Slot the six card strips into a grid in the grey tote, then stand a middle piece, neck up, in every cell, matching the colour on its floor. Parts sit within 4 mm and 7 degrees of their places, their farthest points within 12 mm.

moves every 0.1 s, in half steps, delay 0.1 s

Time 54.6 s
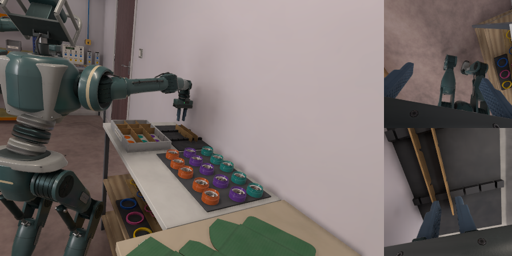C517 R496602614500600500412500452025e477538542 L315549584500600500599500488110e249508551

hold
hold
R507508484
R516516466
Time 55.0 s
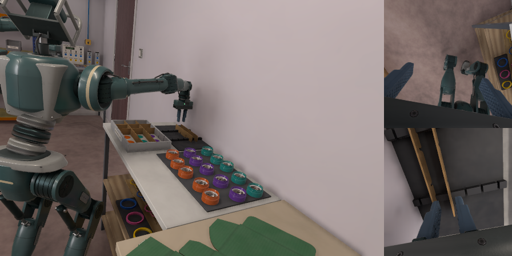C517 R497603613500600500412500452025e477538541 L315549584500600500599500488110e249508551

R523526452500502500500
R523532450
R520536458
R514536470
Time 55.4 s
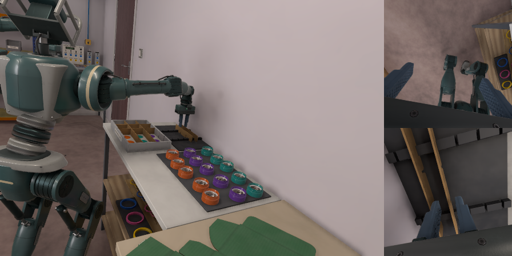C517 R501609603500600500412500453025e483540532 L315549584500600500599500488110e249508551

R508532485
R502526493
R502514499
R500506500
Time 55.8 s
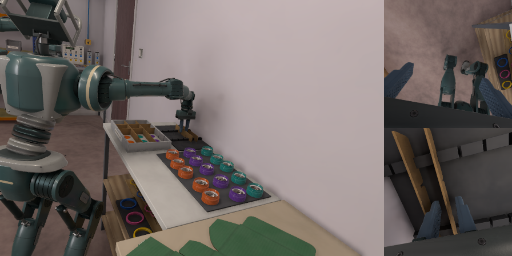C517 R502614601500600500412500452025e484542530 L315549584500600500599500488110e249508551

hold
R498500501500500500475
hold
hold
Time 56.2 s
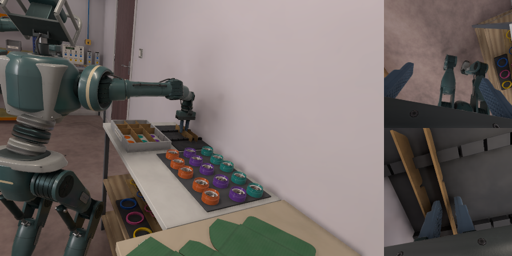C517 R502614602500600500412500453013e484542530 L315549584500600500599500488110e249508551

hold
hold
hold
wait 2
R500474500
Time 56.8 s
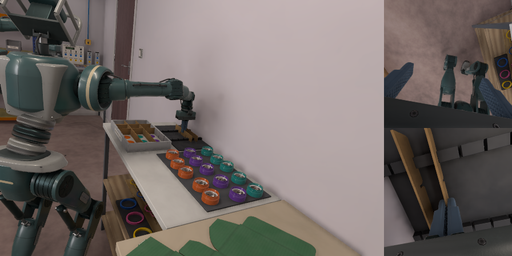C517 R502614602500600500412500452002e484542530 L315549584500600500599500488110e249508551

R499448498500498500500
R489426493500492500500e506468482
R480424485500484500500e510468474
R467442478500474500500e512474464
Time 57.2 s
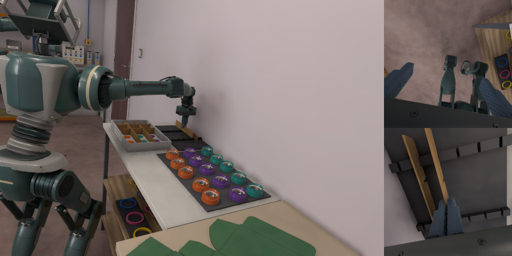C517 R501603601500600500414500449002e485536527 L315549584500600500599500488110e249508551

R459468472500466500500
R453486469498462501500
R452492467498462501500
R450496468498462501500
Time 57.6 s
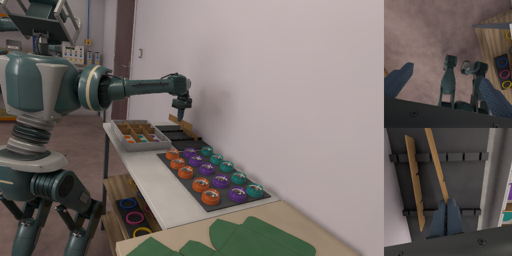C517 R492596595500600500429500430002e488535518 L315549584500600500599500488110e249508551

R450498468500462500500
R452500470500462500500
R453500469498462501500
R453502469498462501500
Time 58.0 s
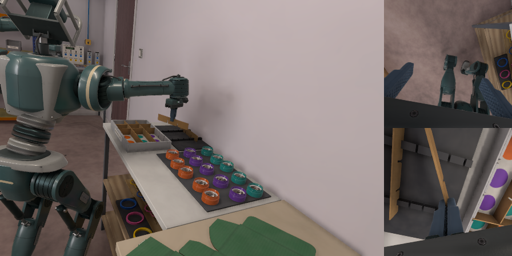C517 R482596588501600500451501413002e490537512 L315549584500600500599500488110e249508551

R453500469498462501500
R452500470500462500500
R450500468500462500500
R452500467498462501500
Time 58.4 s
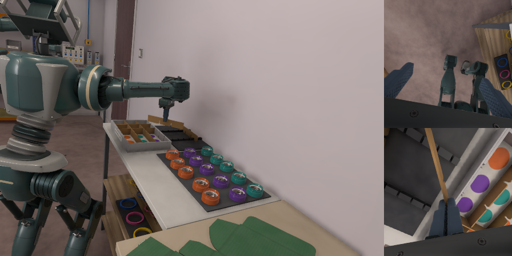C517 R472596581501600500477500403002e491538508 L315549584500600500599500488110e249508551

R453500469498462501500
R453500469498462501500
R453500469500462500500
R452500467501462502500
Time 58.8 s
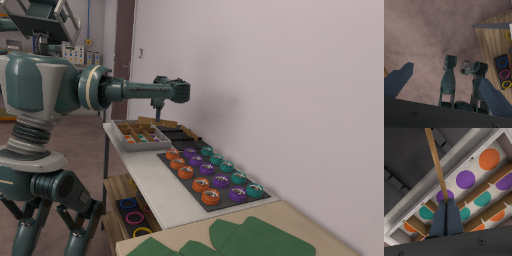C517 R462596575501600500505500400002e492540505 L315549584500600500599500488110e249508551

R452502470500464503500
R452504470498464501500
R455506470500464500500
R459512472500466500500e500494497
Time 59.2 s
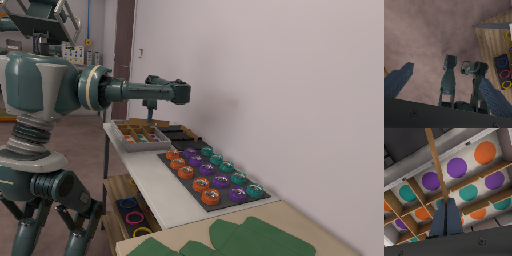C517 R452597568500600500532500405002e492540504 L315549584500600500599500488110e249508551

R465518477498472501500
R477522485498482501500
R489526493500492500500
R496518498
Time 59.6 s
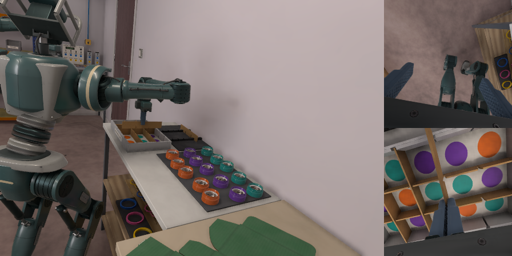C517 R446601564500600500548500412002e492540504 L315549584500600500599500488110e249508551

hold
hold
hold
R502510499
R502520499500498500500
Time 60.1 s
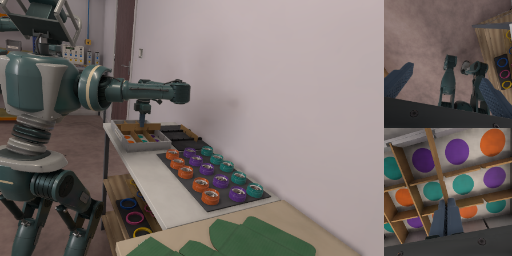C517 R445602564500600500548500412002e492540505 L315549584500600500599500488110e249508551

R502524499
R500522500500500500500
R500522500
R500524500
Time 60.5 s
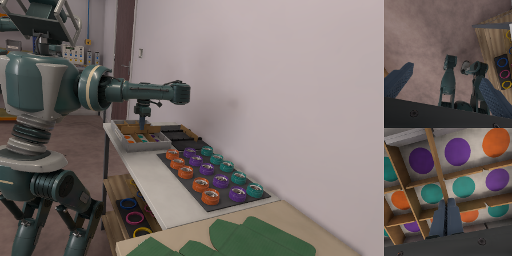C517 R446607563500600500548500412002e492541505 L315549584500600500599500488110e249508551

R502530499
R502534499
R502534499
R500530497
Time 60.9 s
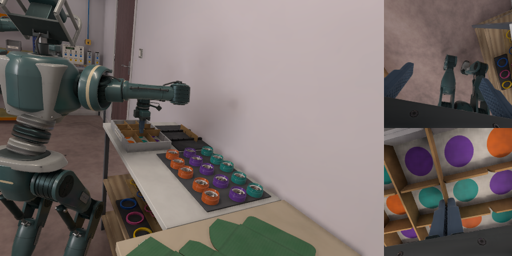C517 R446612564500600500548500412002e492542506 L315549584500600500599500488110e249508551

R502520499
hold
hold
hold
R502508499500500500523
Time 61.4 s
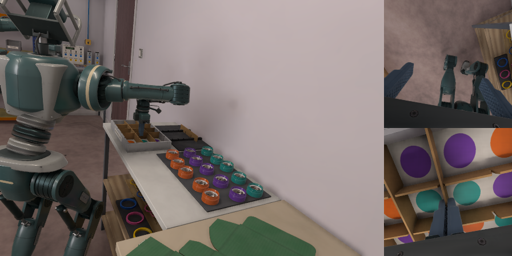C517 R445615564500600500548500413002e492542506 L315549584500600500599500488110e249508551

hold
hold
hold
hold
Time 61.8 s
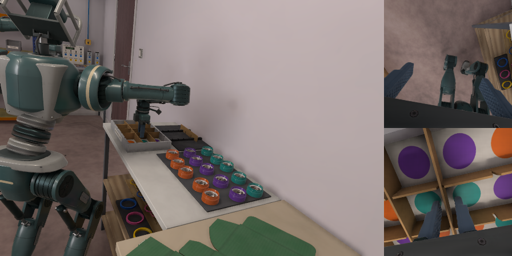C517 R446616563500600500548500413025e492542506 L315549584500600500599500488110e249508551

hold
R498490501
R498476501
R501460502
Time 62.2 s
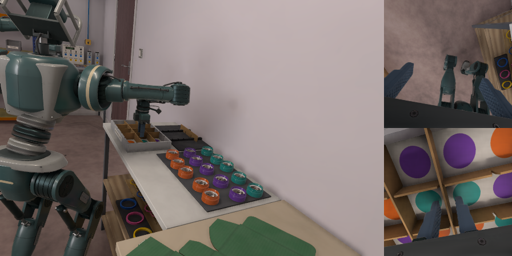C517 R445613564500600501548500413025e492542506 L315549584500600500599500488110e249508551

R504446502498502501500
R513442513500512500500
R530448530499526498500
R542462541499536498500
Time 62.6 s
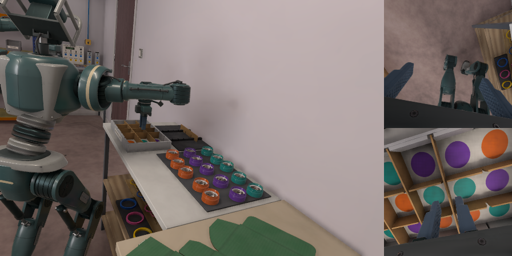C517 R449602566500600500540500408025e492541505 L315549584500600500599500488110e249508551

R547476547500538500500
R547486547500538500500
R547492547500540500500
R547496547500540500500
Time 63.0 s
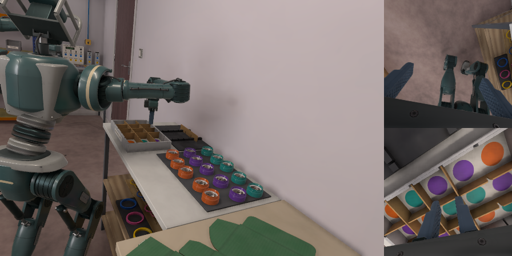C517 R458598576500600500513500401025e491539509 L315549584500600500599500488110e249508551

R547500547502540499500
R545500545502538499500
R545498545500538500500e492486528
R547496547500538500500
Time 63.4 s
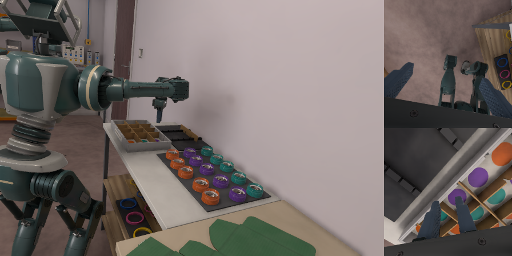C517 R468598586500600500484500401025e490537514 L315549584500600500599500488110e249508551

R548496549502540499500
R545500545502540499500
R545500545502540499500
R547498547500538500500
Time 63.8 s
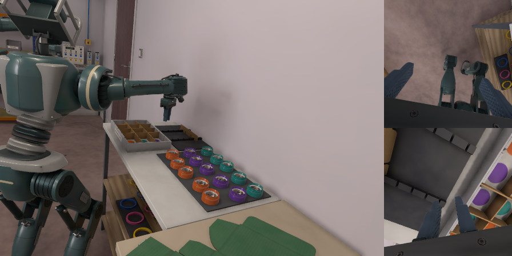C517 R478598596500600500456500410025e487535521 L315549584500600500599500488110e249508551

R547498547500538500500
R547496547502538499500
R547498547502540499500
R547498547500540497500
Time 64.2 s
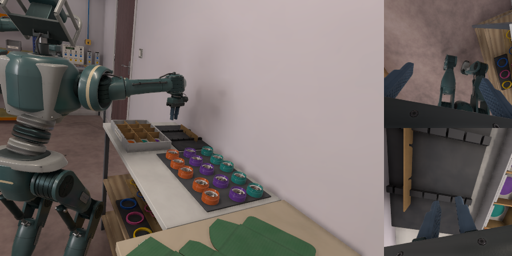C517 R488597606500600500433500426025e483535531 L315549584500600500599500488110e249508551

R545502545499540498500
R543506542500536500500
R539512538502532499500
R531518529502524499500
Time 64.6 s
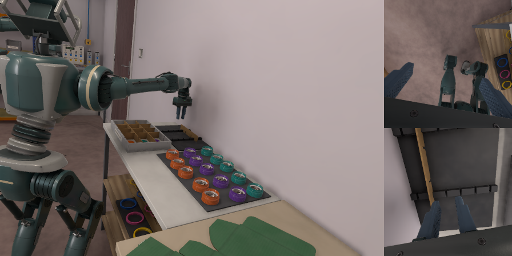C517 R497598615500600500416500446025e476538543 L315549584500600500599500488110e249508551

R518522519502514499500
R509520508502506499500
hold
hold
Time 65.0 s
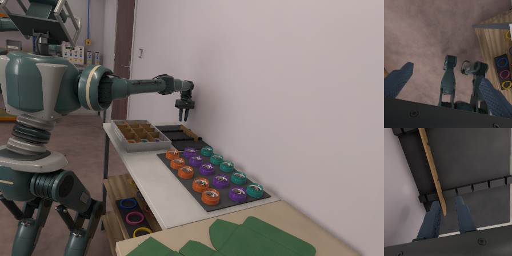C517 R499602617500600500412500452025e473541547 L315549584500600500599500488110e249508551

R500500500
hold
R509504492500500497495
R522510477502500493500
R536516462505502488500
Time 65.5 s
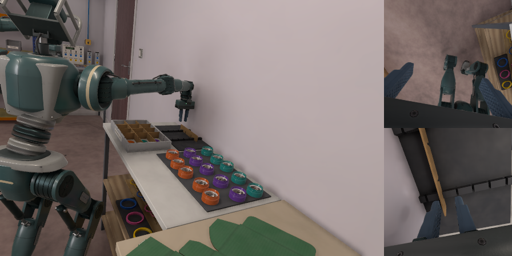C517 R500603616502600501412502452020e475540544 L315549584500600500599500488110e249508551

R546520452508500485500e548488432
R541522456508500488500
R530522467505500491500
R517524480503500495500
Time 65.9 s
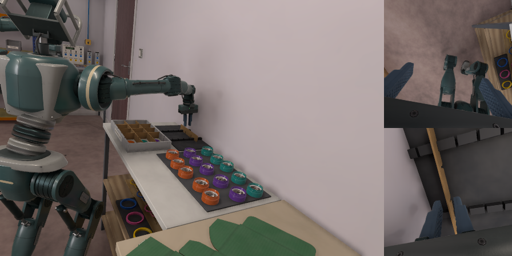C517 R508607607511599506413512453020e483539532 L315549584500600500599500488110e249508551

R506528492502500496500
R503530497
R500526500500500500500
R497520500498500504494
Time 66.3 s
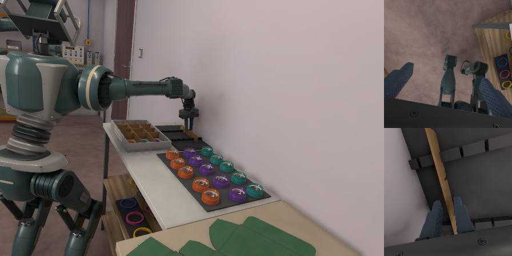C517 R510613606513599507413515453020e484541531 L315549584500600500599500488110e249508551

R493508498496500508500
R493502498496500508500
R496500498
hold
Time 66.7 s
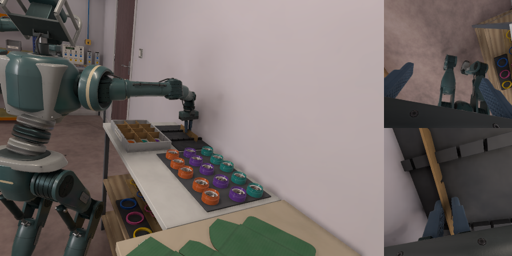C517 R509614605509599505412510453014e483542532 L315549584500600500599500488110e249508551

hold
R500500500500500500486
hold
hold
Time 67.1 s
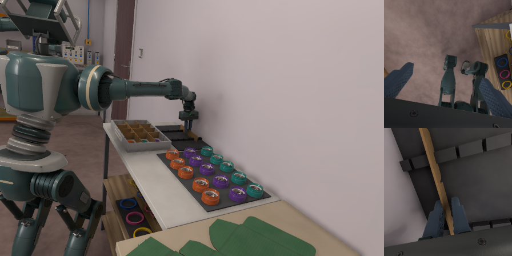C517 R509614605509599505412510453007e483542532 L315549584500600500599500488110e249508551

hold
hold
hold
R499476498
R496448495
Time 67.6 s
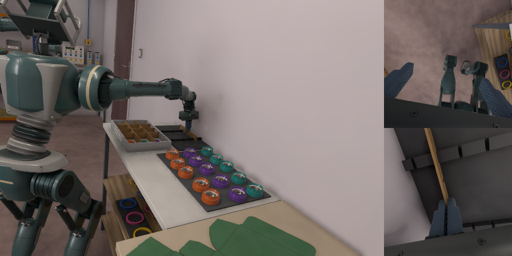C517 R509614605509599505413510453002e483541532 L315549584500600500599500488110e249508551

R488424489498492501500
R481420480497484500500
R468440467497474500500
R457468458498466501500
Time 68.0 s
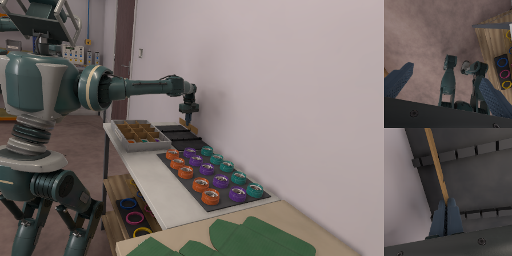C517 R506599602509599505416510446002e486536525 L315549584500600500599500488110e249508551

R453488453497462503500
R453494453497462503500
R453498453496460501500
R453500453496460501500
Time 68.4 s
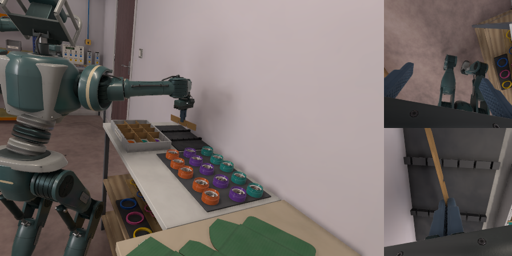C517 R497596592507600505434508425002e490537513 L315549584500600500599500488110e249508551

R453502453497462503500
R452500451497462503500
R452500451497462503500
R452500451496462501500
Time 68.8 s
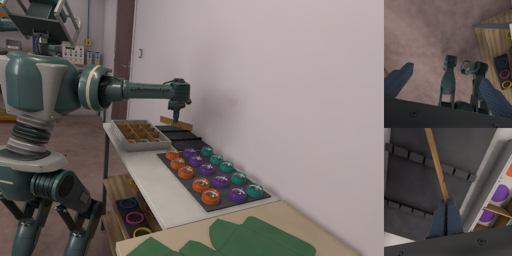C517 R487596582505600505458506409002e492541503 L315549584500600500599500488110e249508551

R455502452496462501500
R455500452496462501500
R453500453497462503500
R453500453497462503500
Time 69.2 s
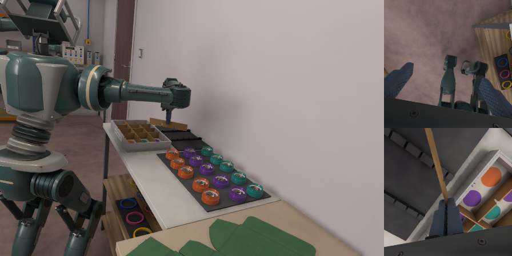C517 R477596572503600504485504401002e493544496 L315549584500600500599500488110e249508551

R453500453497462503500
R455500452498462501500
R454500450497462500500
R452500451496462501500
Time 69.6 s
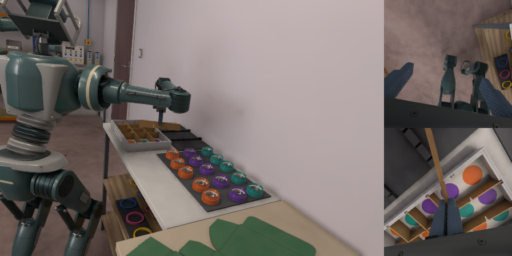C517 R467596562502600503513503401002e492547489 L315549584500600500599500488110e249508551

R453504453496462501500
R457508455497464503500e495518478
R462512461497468503500e496518480
R470518467498474501500
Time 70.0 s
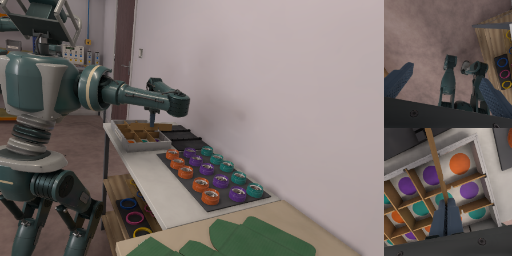C517 R458597552501600501539501408002e492550484 L315549584500600500599500488110e249508551

R481524480498484501500
R490526488498492501500
R497516497
R499506498
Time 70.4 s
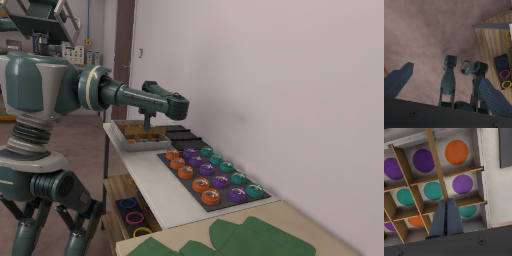C517 R454602548500600500548500412002e491551482 L315549584500600500599500488110e249508551

hold
hold
R501510502
R501520502
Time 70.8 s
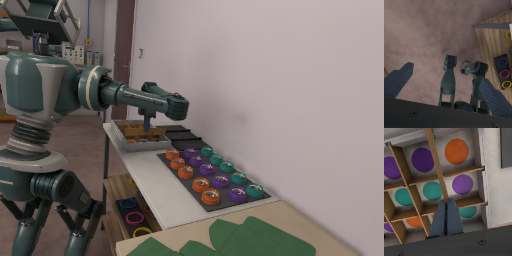C517 R454603548500600500548500412002e491551482 L315549584500600500599500488110e249508551

R500524500
R500522500
R500522500
R500524500
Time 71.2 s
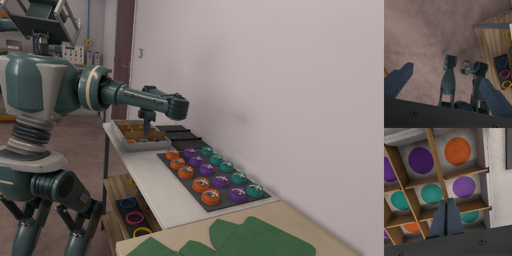C517 R454608548500600500548500412002e491551482 L315549584500600500599500488110e249508551

R500528500
R500532500
R500532500
R500528500
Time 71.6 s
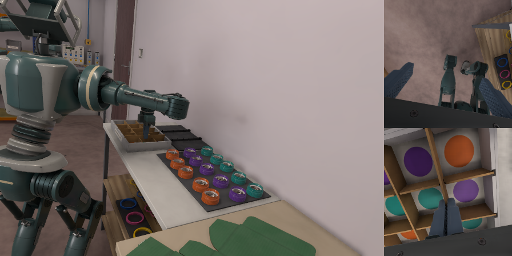C517 R454613548499600500548500412002e492551483 L315549584500600500599500488110e249508551

R502516499
R502508499
hold
R502506499499500498500
hold
